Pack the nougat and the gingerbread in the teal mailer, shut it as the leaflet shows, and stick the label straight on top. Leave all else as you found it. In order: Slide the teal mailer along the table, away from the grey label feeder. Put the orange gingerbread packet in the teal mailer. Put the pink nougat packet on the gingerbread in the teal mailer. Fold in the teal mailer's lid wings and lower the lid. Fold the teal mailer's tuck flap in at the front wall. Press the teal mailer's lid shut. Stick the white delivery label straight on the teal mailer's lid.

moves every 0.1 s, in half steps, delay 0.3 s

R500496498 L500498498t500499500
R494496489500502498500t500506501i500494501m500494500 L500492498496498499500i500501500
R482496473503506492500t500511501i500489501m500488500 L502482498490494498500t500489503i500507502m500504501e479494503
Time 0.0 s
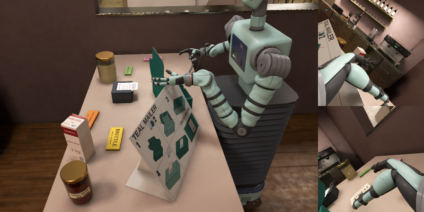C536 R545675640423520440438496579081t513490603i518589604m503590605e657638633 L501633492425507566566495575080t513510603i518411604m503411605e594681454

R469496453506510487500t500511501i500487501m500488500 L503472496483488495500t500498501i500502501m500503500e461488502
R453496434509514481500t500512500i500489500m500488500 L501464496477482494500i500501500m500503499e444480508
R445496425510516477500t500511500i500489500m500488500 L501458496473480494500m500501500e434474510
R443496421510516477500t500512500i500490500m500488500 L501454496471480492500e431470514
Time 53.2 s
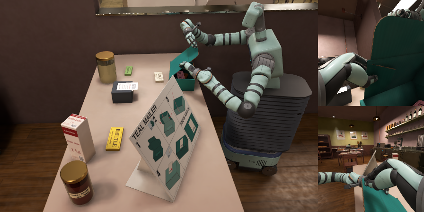C536 R558642602555558440443473422000t512536604i518542605m503541605e596663683 L537671589460544581568573494001t512467603i518453603m502454604e614688497

R526536500499500506500 Lt501483493i500507497m500513493
R522532501500500510500
R518530501502500516500
R514530502503500521500
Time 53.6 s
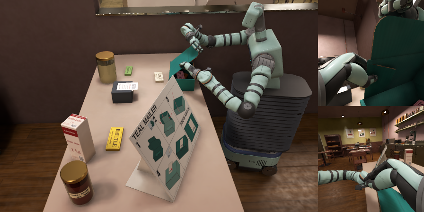C536 R565647594564556448451477416000t512535604i518543606m503541605e596665677 L537671589460544581568573494001t512467602i517453603m505454605e614688497

R512532502503500523500 Lt501480491i500508497m500514493
R512534502502500527500
R510540502503500531500
R508544501503500533500 Lt503478490i499505498m502513493
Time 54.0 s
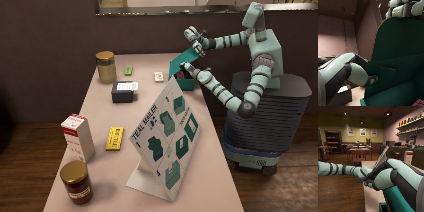C536 R569654594557564448454472416000t512535604i518543606m503541605e598672680 L537672589460544581568573494001t512468603i518454603m504454604e614688497

R504548501505500535500t501504499
R498550502505500535500
R490548502505500535500 Lt505477490i499506498m503514493
R485546504505502535500
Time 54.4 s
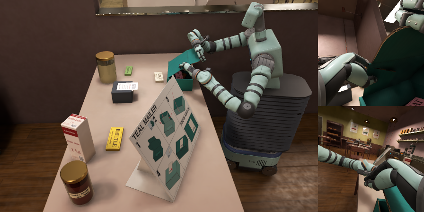C536 R570663593541576449461464415000t512535604i518542606m504541605e600679682 L536672589460544580568573494001t509469603i518456603m502455605e614689497

R479542505503502535500 Lt505479491i500509497m503516492
R473538506503504533500
R467534505504510527500 Lt504481491i499511495m502518490
R463528504505516519500
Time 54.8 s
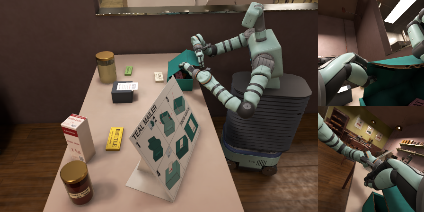C536 R568674594518586452473457414000t512535604i518543606m504540605e603686683 L536672589460544580568573494001t510467603i517454604m502453606e614688497

R465514503503520507500t501504499e504512488
R473502502501520492500 L506500501
R479494503500516484500
R483484504499512480500t500503499
